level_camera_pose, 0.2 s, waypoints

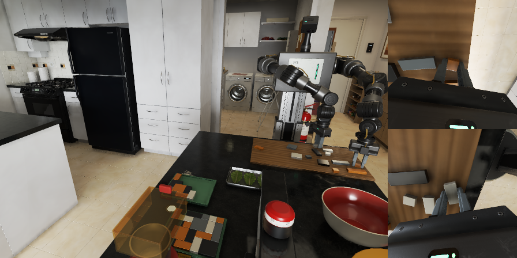R 749 562 1174, 0 100 0, -7 0 100, 25. L 829 563 947, 0 100 0, 85 0 -52, 25. Base. Camera 1496, 0 36 93, 100 0 0
R687640543500600500493500600025 L707641487500600500585500448025 B500500500

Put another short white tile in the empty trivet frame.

R686634543500600500493500600021 L706634487500600500585500448021
